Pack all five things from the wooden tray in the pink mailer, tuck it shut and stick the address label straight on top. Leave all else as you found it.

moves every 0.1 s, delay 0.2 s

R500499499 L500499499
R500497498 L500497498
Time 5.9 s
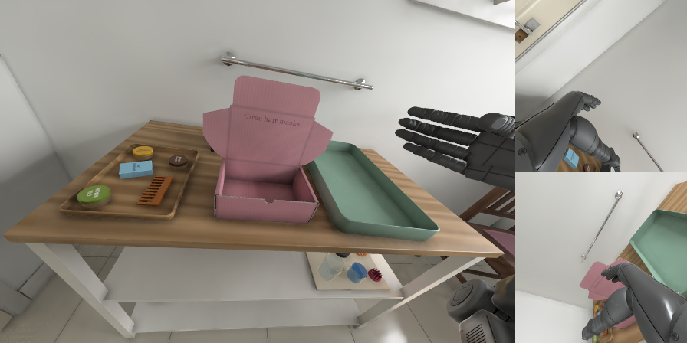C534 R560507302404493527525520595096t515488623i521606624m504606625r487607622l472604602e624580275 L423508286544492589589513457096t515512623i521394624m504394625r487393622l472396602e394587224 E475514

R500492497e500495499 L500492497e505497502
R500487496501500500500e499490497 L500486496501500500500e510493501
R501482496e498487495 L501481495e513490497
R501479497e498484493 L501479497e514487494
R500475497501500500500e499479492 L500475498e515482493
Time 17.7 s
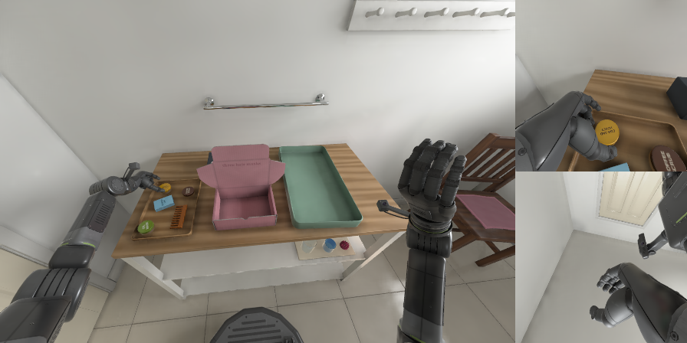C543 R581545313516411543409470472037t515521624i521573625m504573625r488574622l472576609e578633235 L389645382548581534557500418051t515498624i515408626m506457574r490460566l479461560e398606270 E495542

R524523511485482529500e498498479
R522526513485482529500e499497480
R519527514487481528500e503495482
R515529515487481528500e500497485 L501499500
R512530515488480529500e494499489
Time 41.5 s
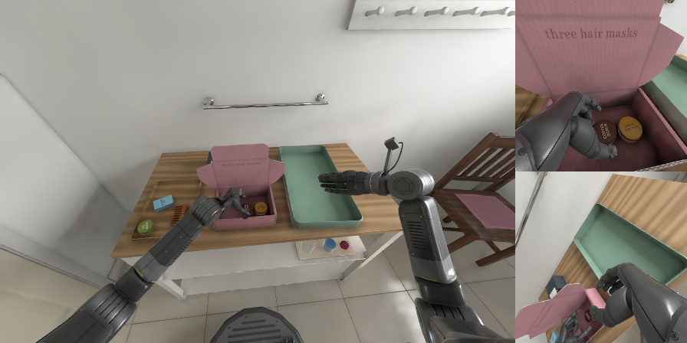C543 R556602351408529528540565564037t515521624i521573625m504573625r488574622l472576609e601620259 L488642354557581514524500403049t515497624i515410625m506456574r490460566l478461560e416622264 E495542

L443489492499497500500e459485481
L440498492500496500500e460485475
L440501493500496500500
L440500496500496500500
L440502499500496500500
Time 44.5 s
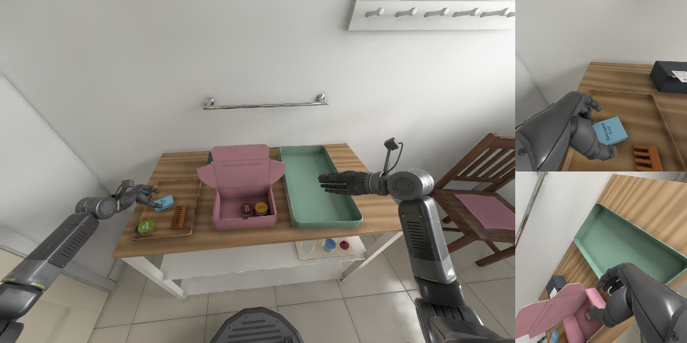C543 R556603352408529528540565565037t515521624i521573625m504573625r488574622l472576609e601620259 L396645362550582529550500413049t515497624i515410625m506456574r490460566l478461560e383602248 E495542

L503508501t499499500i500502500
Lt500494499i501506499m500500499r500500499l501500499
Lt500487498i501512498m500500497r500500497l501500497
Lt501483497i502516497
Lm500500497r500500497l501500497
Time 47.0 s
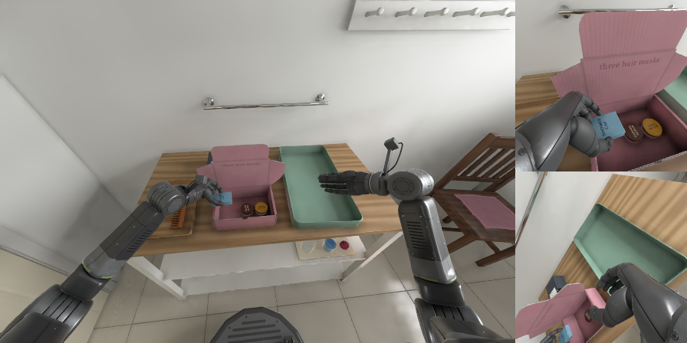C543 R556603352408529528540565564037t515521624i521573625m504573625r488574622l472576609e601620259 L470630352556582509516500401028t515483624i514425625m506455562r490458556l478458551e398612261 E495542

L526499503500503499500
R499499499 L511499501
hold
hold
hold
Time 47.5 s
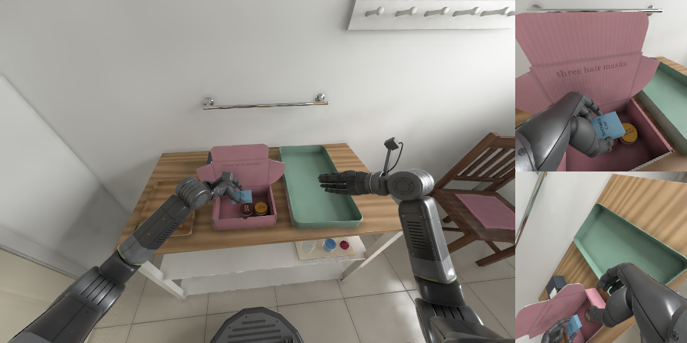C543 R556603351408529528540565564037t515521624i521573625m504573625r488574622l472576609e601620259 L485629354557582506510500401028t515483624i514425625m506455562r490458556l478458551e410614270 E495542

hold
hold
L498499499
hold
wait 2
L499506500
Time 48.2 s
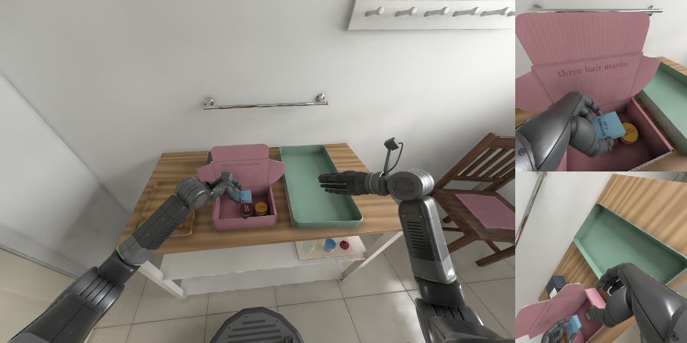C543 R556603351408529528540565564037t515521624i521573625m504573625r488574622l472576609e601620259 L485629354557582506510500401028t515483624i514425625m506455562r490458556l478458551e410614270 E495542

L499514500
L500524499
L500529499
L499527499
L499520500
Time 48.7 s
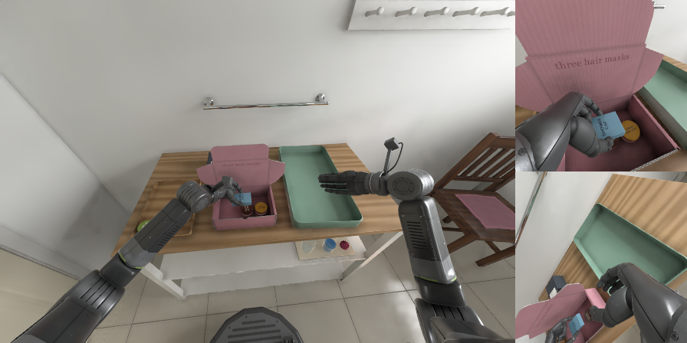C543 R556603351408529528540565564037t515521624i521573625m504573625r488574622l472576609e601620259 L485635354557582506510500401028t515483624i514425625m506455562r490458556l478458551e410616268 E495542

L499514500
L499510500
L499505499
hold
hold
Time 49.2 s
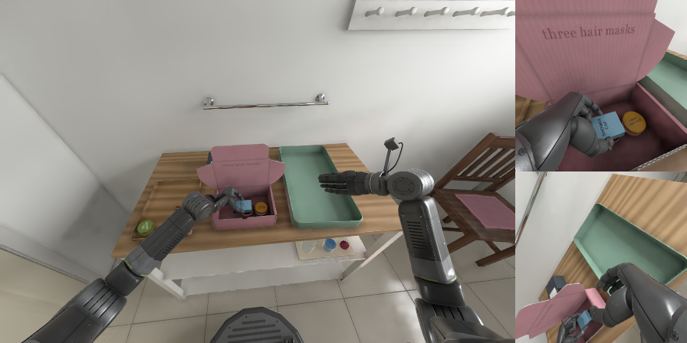C543 R556603351408529528540565564037t515521624i521573625m504573625r488574622l472576609e601620259 L485646354557582506510500401028t515483624i514425625m506455562r490458556l478458551e412619265 E495542

L499499500
Lt501487498i502513498
Lt500496500i501504500
Lt500501500i500499500
Lt500501500
Lt500502500i499499500
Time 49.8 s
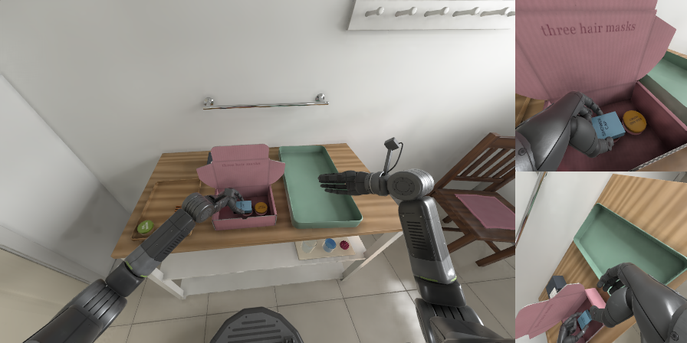C543 R556603351408529528540565564037t515521624i521573625m504573625r488574622l472576609e601620259 L485646354557582506510500401030t515484624i515424626m506455562r490458556l478458551e412619265 E495542

Lt500502500i500498500
Lt500505500i500494500m500501502r500501501l500501501
Lt500509500i500490500m500501506r500503503l500500503
Lt500507500i500492500m500502507r500501506l501502505
Li501495500m500501507r500501505l500501503
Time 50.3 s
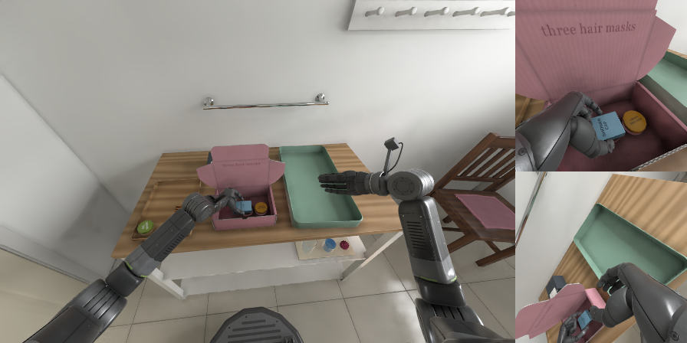C543 R556603351408529528540565564037t515521624i521573625m504573625r488574622l472576609e601620259 L485646354557582506510500401036t515489624i514419626m506456564r490458557l478459552e412619265 E495542

Lm500500506l501502504
Lr500500502l501501504
Lr500500502l501501503
Lm500500501r500500502
L500498500r500500502l500500501
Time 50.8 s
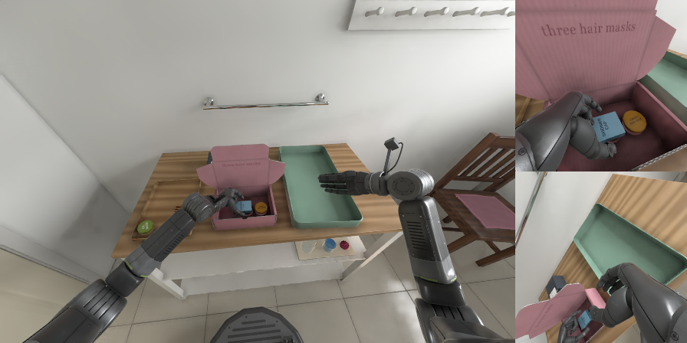C543 R556603351408529528540565564037t515521624i521573625m504573625r488574622l472576609e601620259 L485646354557582506510500401045t515495624i515412626m506457573r490460563l479461558e412619265 E495542

L500491500
L498481499
L489468497500498500500r500500501e488491504
L477462493500495500500e480489500
L459473489500491500500
L444491484500487500500
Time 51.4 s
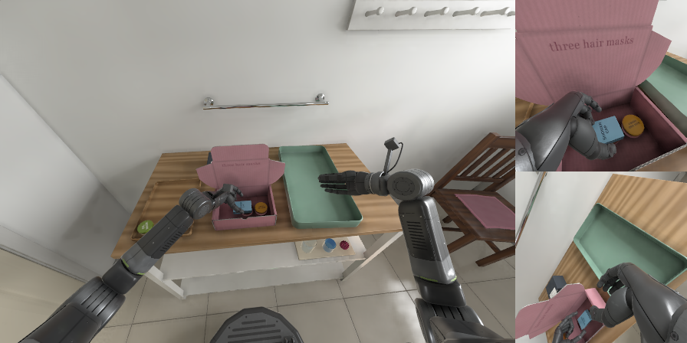C543 R556603351408529528540565564037t515521624i521573625m504573625r488574622l472576609e601620259 L483639354557582506511500401045t515495624i515412626m506457574r490460566l479461560e410617266 E495542

L436502482500486500500
L436504482500486499500
L437504483500486499500
L437504483500486500500e470483460
L437505483500486500500e472479461
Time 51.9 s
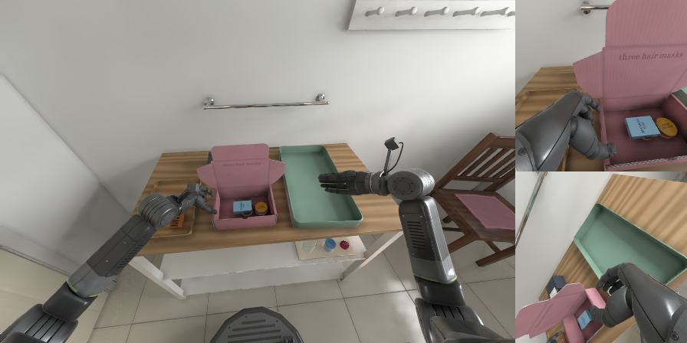C543 R556602351408529528540565565037t515521624i521573625m504573625r488574622l472576609e601620259 L455633347555582519533500406045t515495624i515412626m506457574r490460566l479461560e394613251 E495542

L437504483500485500500e475478462
L438504483500485500500
L438504484500486500500
L438504484500486500500
L439505484500486500500
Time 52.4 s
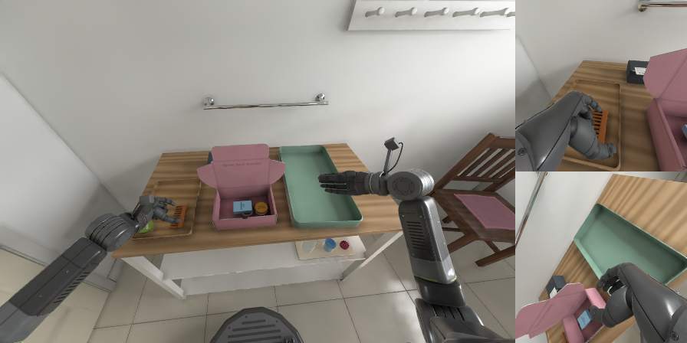C543 R556602352408529528540565565037t515521624i521573625m504573625r488574622l472576609e601620259 L425635339549581532555500416045t515495624i515412626m506457574r490460566l479461560e380603230 E495542

L448508487500488500500
L460511491500490500500
L478515497500494500500e502502494
L494517502499497500500
L501511503
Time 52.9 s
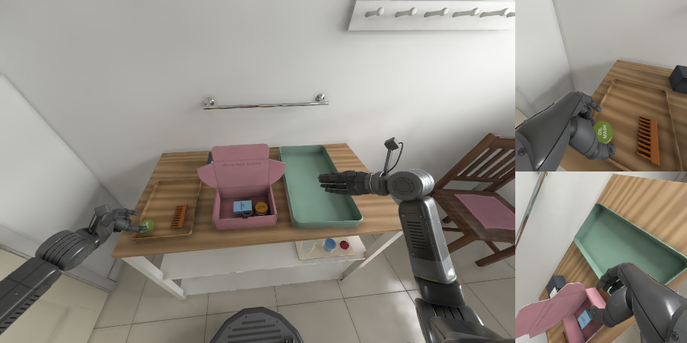C543 R556602352408529528540565565037t515521624i521573625m504573625r488574622l472576609e601620259 L394638331541581543573500431045t515495624i515412626m506457574r490460566l479461560e375594216 E495542

hold
hold
hold
hold
L501500501
L502500501
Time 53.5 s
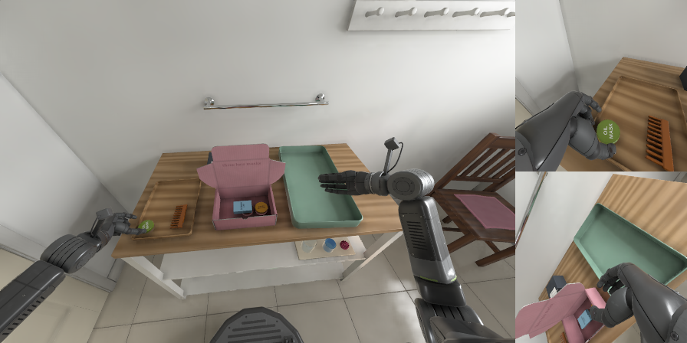C543 R556602352408529528540565565037t515521624i521573625m504573625r488574622l472576609e601620259 L391644331539581544575500434045t515495624i515412626m506457574r490460566l479461560e376596217 E495542

L502499501
hold
hold
hold
L501506502t500494500i500504500
L503513504t500489500i500510500
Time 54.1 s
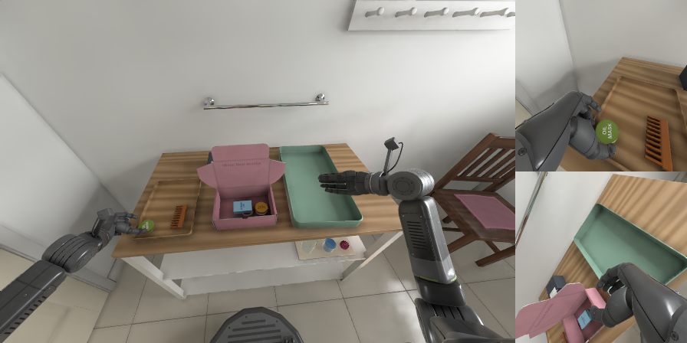C543 R556602352408529528540565565037t515521624i521573625m504573625r488574622l472576609e601620259 L391644332539581544575499434045t515495624i515412626m506457574r490460566l479461560e377597217 E495542

L503516504t500488500i500511500
L503515503t500499500i500501500
L502509502t500493499i500506499m500500499r500499499l500500499
L501504501t500502500i500502500m500500501r500499500l501500500
Lt500493500i500510499m500500499r500500499l500500499
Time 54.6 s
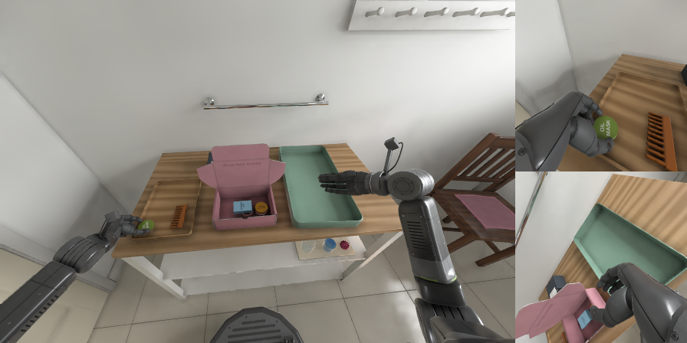C543 R556602352408529528540565565037t515521624i521573625m504573625r488574622l472576609e601620259 L392650333539581544575499434031t516485624i515421626m506457574r490460566l479461560e379601218 E495542

Lt500492500i501511499m500500497r500500497l500500498
Lt500489499i501512499l500500497
L501499500t500487498i501512498m500500497r500500497
L501493500t500485498i501513498m500500497r500500497l501499498
L503484501t500485498i501515498m500500497l501499498
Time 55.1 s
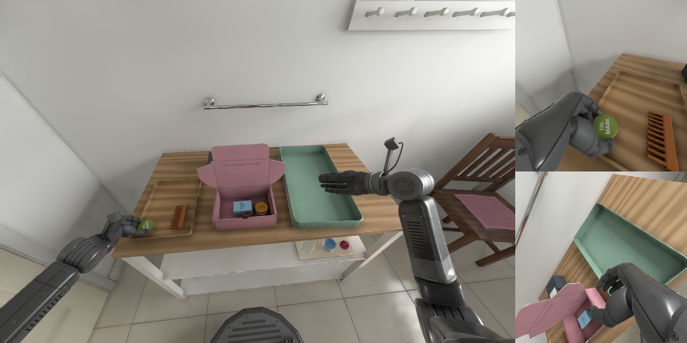C543 R556602352408529528540565565037t515521624i521573625m504573625r488574622l472576609e601620259 L392651333539581544575499434032t516486625i515422625m506457572r490460564l478461558e380602218 E495542

L515474505501502500500t501484498i502516498m500500497r500500497l501499498
L530470508501504500500t501485497i502515497m500500497l500500498
L544474511500505500500t501489498i501511498m500500497r500499497l500500498e504508519
L553481513500505500500t501492499i500507499m500500497l500500498e511516525
L557483515500506500500t501494499i500505499m500499498l500499499
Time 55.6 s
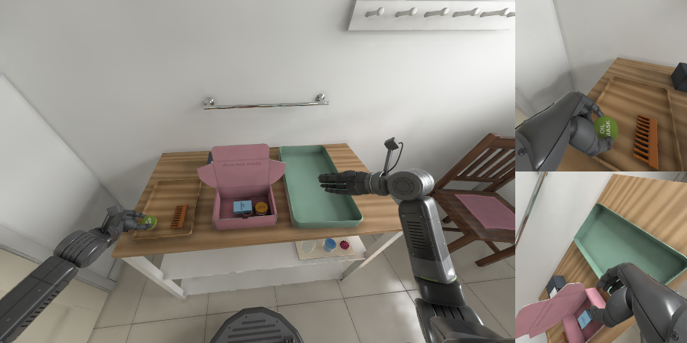C543 R556602352408529528540565565037t515521624i521573625m504573625r488574622l472576609e601620259 L397643334540581544574500433025t515482624i515427625m506457567r490460560l479460554e379601220 E495542

L557484515500507500500t501496500i500503500m500499500r499499500
R500500500500499500500 L557484514500507500500t501497500i500502500m500500502r500499502l500500501
L557485513500506500500m500500504r500500503l500500502
L558487513500506500500t500498500i500502500m500500504r500501503l501501503
L559491513500505500500i500501500m500500504r500501503l501501503e532517536
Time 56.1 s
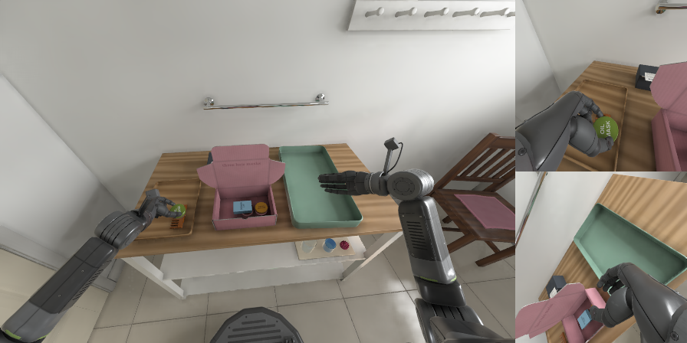C543 R556603351408529528540565565037t515521624i521573625m504573625r488574622l472576609e601620259 L428633342544581539566500425027t515483624i515427625m506456565r490458558l478459553e388611236 E495542

L559494512500505499500t500499500m500500503r500501503e534515535
L558496511500505499500m500500503l500500502e537513532
R500499500 L558498510500504500500r500500502e539511529
L558498510500504500500m500500502e541508528
L559499510500504500500l500500501e542506526
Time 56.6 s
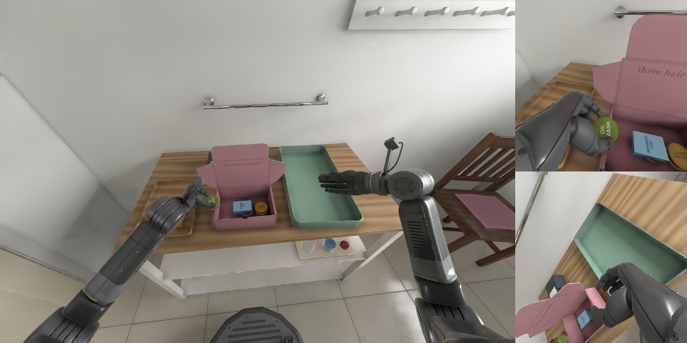C543 R556602351408529527540565565037t515521624i521573625m504573625r488574622l472576609e601620259 L459628348548581534558500419027t515483625i515426626m506456570r490460563l479461557e405620254 E495542

L558500510500504500500i500498500m500500502r500500502l500500502e542503525
L556499509500504500500m500500502e534496526
L551499509500504500500i500498500e527491527
L538499507e521493520
L523499504500501499500e515497510
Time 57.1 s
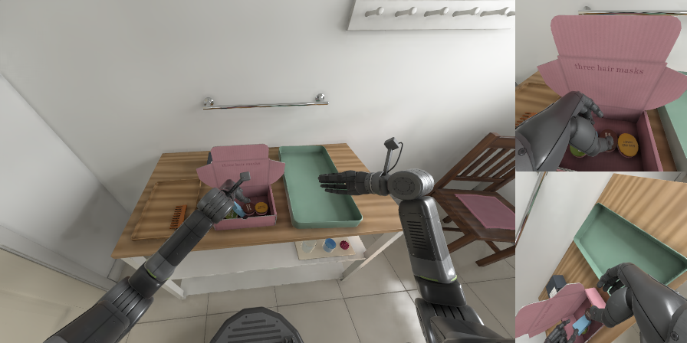C543 R556603351408529527540565565037t515521624i521573625m504573625r488574622l472576609e601620259 L491628354550581530552500415026t515482625i515426626m506456573r490459565l478460559e426622269 E495542

L510499501
hold
hold
hold
hold
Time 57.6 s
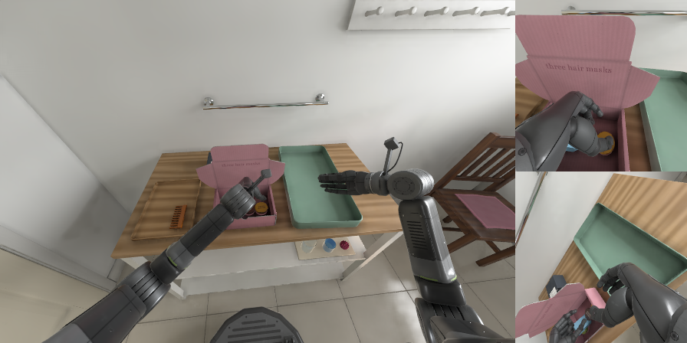C543 R556603351408529527540565565037t515521624i521573625m504573625r488574622l472576609e601620259 L503628356551581529550499414027t515482625i515425626m506456574r490459566l478460559e433620274 E495542

hold
L498499499
hold
L498499499
hold
hold
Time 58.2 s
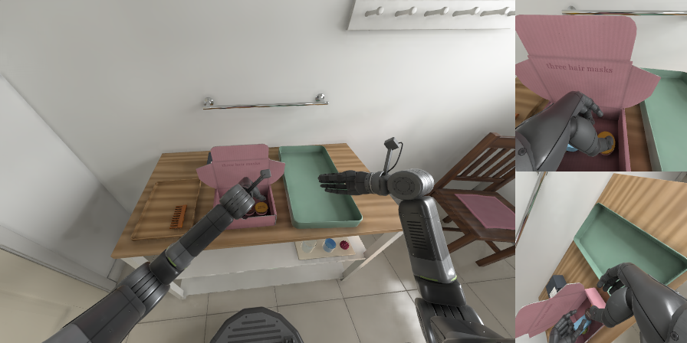C543 R556603351408529527540565565037t515521624i521573625m504573625r488574622l472576609e601620259 L502628356551581529550499413027t515482625i515425626m506456574r490459566l478460559e433620274 E495542

hold
L491498498t500505500i500495500
L480497496500499501500t500510500i500489500
L464497494500498501500t500511500i500489500
L450496492499497501500
L441495490499496501500e458496483
L438495490499496502500e455493481
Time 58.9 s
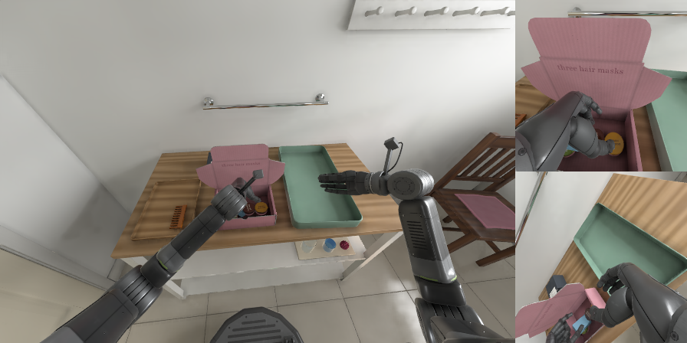C543 R556603351408529527540565565037t515521624i521573625m504573625r488574622l472576609e600620259 L494628354550582530551500414039t515490625i515416626m506456574r490459566l478460559e427621272 E495542

L440495490499496502500e457491479
L445496491499496501500e462490478
L459496493
L473497495499499501500
L488498498
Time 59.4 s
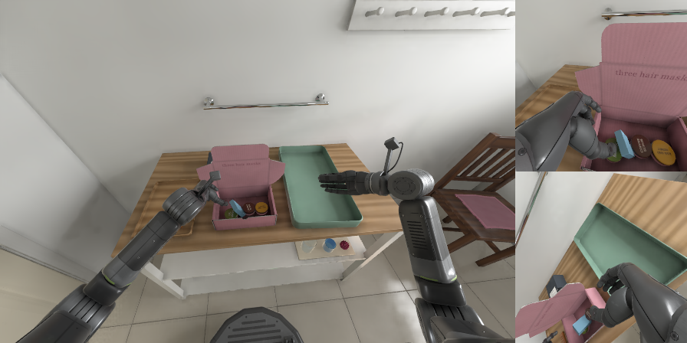C543 R556602351408529527540565565037t515521624i521573625m504573625r488574622l472576609e601620259 L466626350546583532557500418044t515494625i515413626m506456574r490459566l478460559e405617261 E495542

hold
L500500500
hold
hold
hold
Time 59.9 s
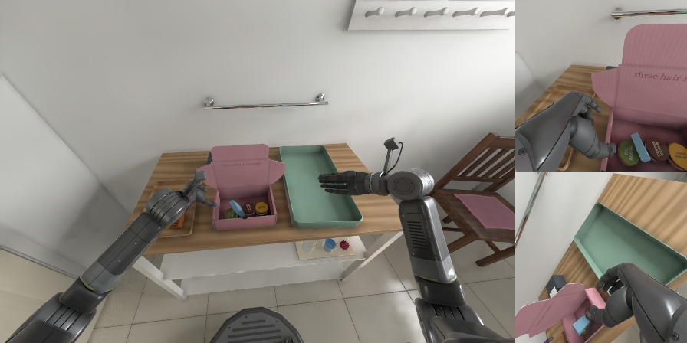C543 R556603351408529527540565565037t515521624i521573625m504573625r488574622l472576609e601620259 L456625348544584532558500419044t515494625i515413626m506456574r490459566l478460559e400615258 E495542

L505499500498500504500t500502500i500498500
L512499500495500508500
L519499501491500513500
L524500502488501517500
L528501502487501519500
L529503503487501519500
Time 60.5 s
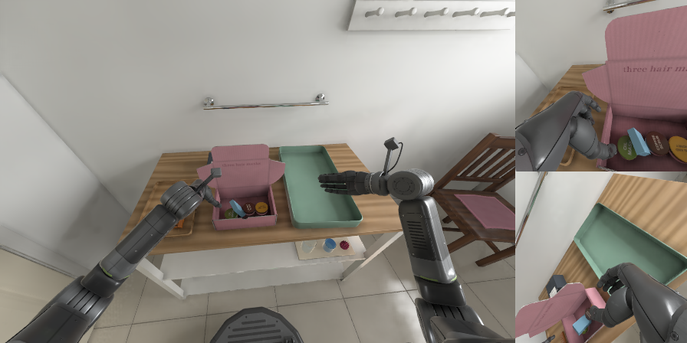C543 R556603352408529527540565565037t515521624i521573625m504573625r488574622l472576609e601620259 L462625348532592523558500419047t515496625i515411626m506456574r490459566l478460559e406615266 E495542

L530509505487501518500
L530513508488501517500
L524513507491501513500e533488522
L515510505495500507500e520492513
L506505502498500503500
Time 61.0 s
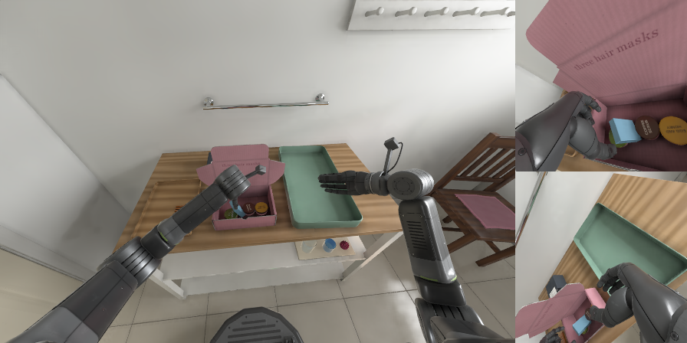C543 R556603351408529527540565565037t515521624i521573625m504573625r488574622l472576609e601620259 L476630350500600500557500418047t515496625i515411626m506456574r490459566l478460559e427609285 E495542

L501501500
hold
hold
L499504499t499498500i500502500
L499508499t499492500i500507500
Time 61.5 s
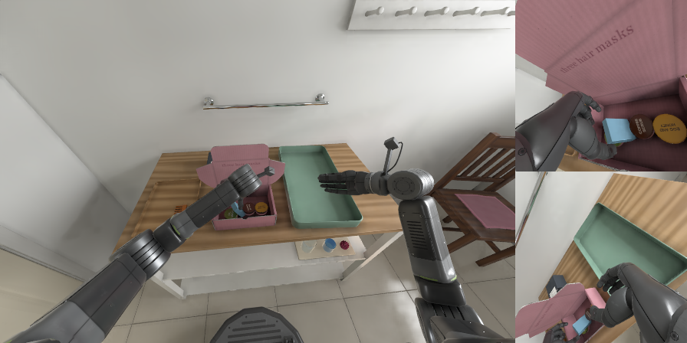C543 R556602351408529527540565565037t515521624i521573625m504573625r488574622l472576609e601620259 L479632351496600497556500417047t515496625i515411626m506456574r490459566l478460559e432607289 E495542

L499514499t500489500i500511500
L499518500t500490500i500511500
L499516499t500490500i500506500
L499510499t500498500i500505500
L499505499t500498500
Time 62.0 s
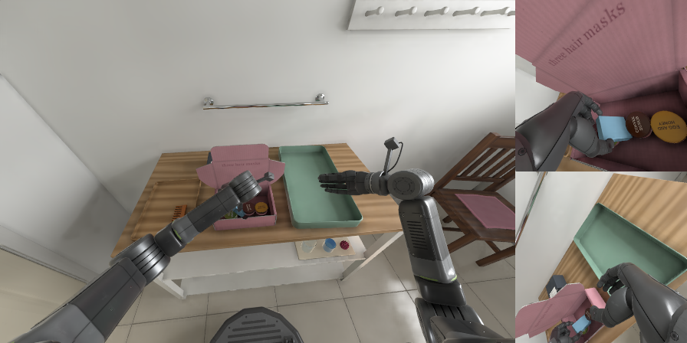C543 R556603351408529527540565565037t515521624i521573625m504573625r488574622l472576609e601620259 L479638351496600497556500417032t515486625i515422626m506456574r490459566l478460559e432609287 E495542

Lt500501500i500502500
Lt501494499i501507499m500500499
Lt501489498i501511498m500500497r500500497l501500498
Lt501487498i502513497
L499498499t501492499i501508499m500500497r500500497l501500497
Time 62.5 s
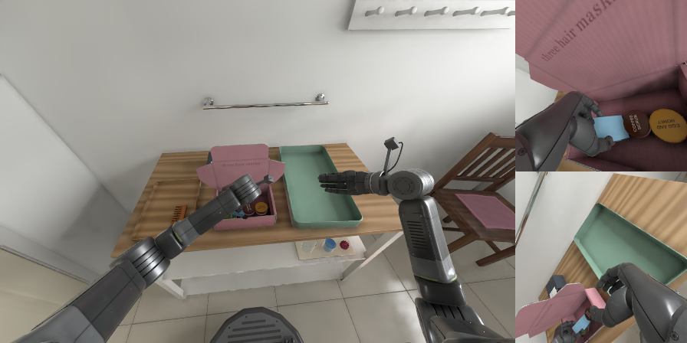C543 R556603351408529527540565565037t515521624i521573625m504573625r488574622l472576609e601620259 L479641351496600497556500417024t515481624i515428625m506456573r490459566l478460559e432610286 E495542

L497493498t500494499i500506499m500500497r500500497
L496488497t501495500i500503500m500500497l500500498
L495483497501501498500t500496500m500500497r500499497l500500498
L496482497503502494500t500497500i500502500m500500499r500499499l500499499
L498487499505504489500i500502500m500500501
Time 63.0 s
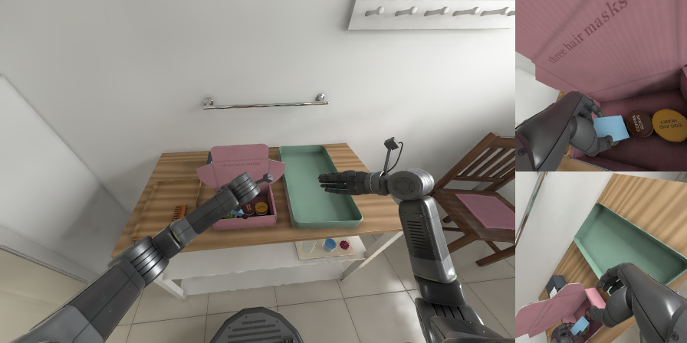C543 R556603351408529527540565565037t515521624i521573625m504573625r488574622l472576609e601620259 L478639351496600497556500417023t515481624i515429625m507456569r490460561l479460556e431610286 E495542

L501493500506507485500t501498500i500501500m500500502r500500502l500500501
L503497501507508483500m500500503l500501502e478508483
L505499502508508482500t500499499r500501503l500501502
L507501502508507482500m500500502
L509503502508507482500i500501500l500500501
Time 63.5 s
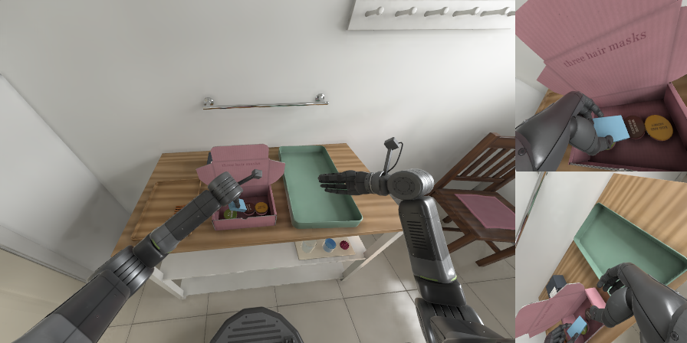C543 R556603351408529527540565565037t515521624i521573625m504573625r488574622l472576609e601620259 L479634351516598505548497412024t515481625i515428626m507456569r491459561l479460556e423612281 E495542

L510506503508508482500t500499500m500500502r499500501l500500501
L512507503508508482500
L512508502508508481500r500500501l501500501
L513508502508507482500
L510507502507506485500
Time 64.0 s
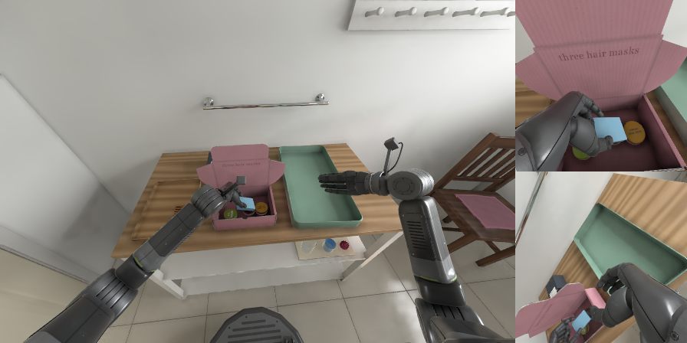C543 R556603351408529527540565565037t515521624i521573625m504573625r488574622l472576609e601620259 L487636353552584515532497405024t515481624i515428626m507456572r490460564l478461558e416618270 E495542

L508506502505504489500e495503491
L504502501503502494500e496501496
hold
hold
hold
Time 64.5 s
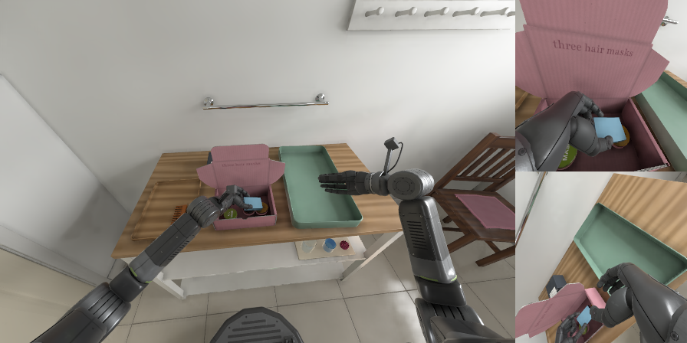C543 R556603351408529527540565565037t515521624i521573625m504573625r488574622l472576609e601620259 L492638355569571517524500403024t515481624i515428626m507456573r490460564l479461558e414621263 E495542

L499502501496500499500
L499504503491500498500
L500504504488500497500
L500505504488500497500
L499506503490500497500
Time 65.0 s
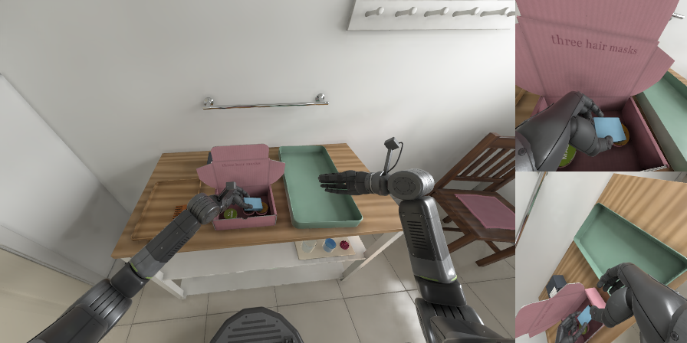C543 R556602351408529527540565565037t515521624i521573625m504573625r488574622l472576609e601620259 L492640355570571511524491403024t515481624i515428626m507456573r490460564l479461558e414620265 E495542

L499507503492500498500
L499508501
L499507500
L499504499
hold
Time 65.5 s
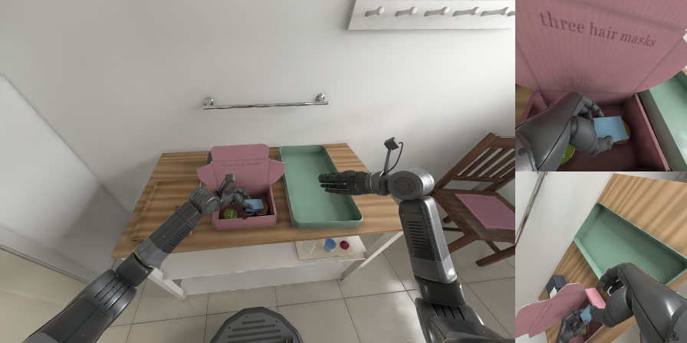C543 R556603351408529527540565565037t515521624i521573625m504573625r488574622l472576609e601620259 L492644356573569501524477406024t515481624i515428626m507456573r490460564l479461558e416618269 E495542

hold
hold
Lt501500500i499499500r500500501
Lt500506501i499491501m500500501
Lt500515502i499478501l500500501
Lt500525500i500475499m500500501
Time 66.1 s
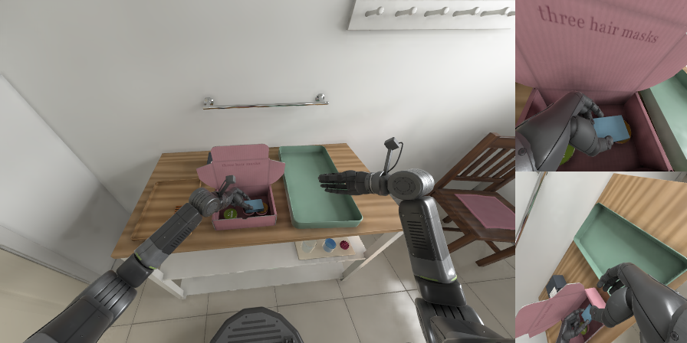C543 R556603351408529527540565565037t515521624i521573625m504573625r488574622l472576609e601620259 L492644356572569502524477406024t515481624i515428626m507456573r490460564l479461558e416618269 E495542

Lt500521499i501477497r500500501
Lt500516497m500500501
Li501493498
hold
hold
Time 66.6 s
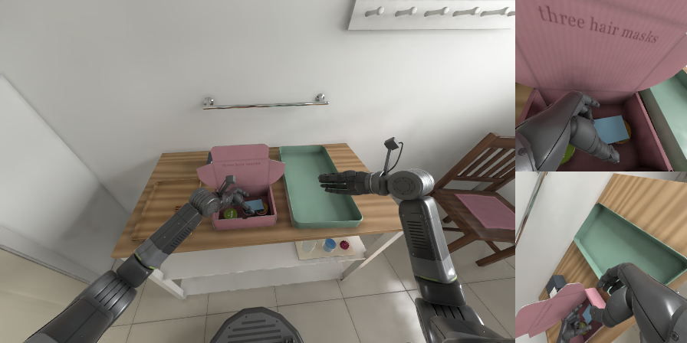C543 R556603351408529527540565565037t515521624i521573625m504573625r488574622l472576609e601620259 L492644356572569502524477406066t515508624i515396624m507457574r490460566l479461559e416618269 E495542

hold
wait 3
L499492500t500493501i500509502
L497483499t500487501i500515502
L490471498499497501500t500485500i500517497
L481465496499492502500t500488495i500512492
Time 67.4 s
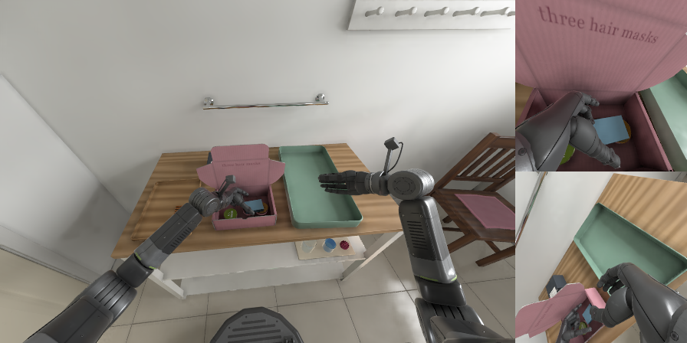C543 R556603351408529527540565565037t515521624i521573625m504573625r488574622l472576609e601620259 L492644356572569502524477406071t515512623i515395624m507457574r490460566l479461559e416618269 E495542

L468473493498486505500t500490491i500505494
L456488490496481507500t500496494i500503493e482497490
L450496490496478507500t500497494e481497487
L449499491496478507500t500498499i500502500
L450500491496478508500t500493498i500505500m500500498r500500498l500500499
